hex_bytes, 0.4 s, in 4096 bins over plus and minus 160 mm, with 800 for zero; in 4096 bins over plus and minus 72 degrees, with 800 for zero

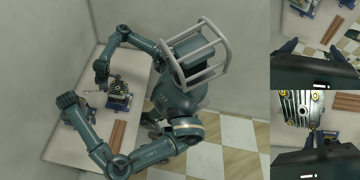R -169 817 532, -3 100 1, 12 1 -99, 12. L -248 739 292, -1 100 0, 100 1 2, 110. Base. Camera 1016, 1 84 54, 100 -1 0

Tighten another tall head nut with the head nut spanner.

8047F68228008047FFFFF800800800800800800000800800800
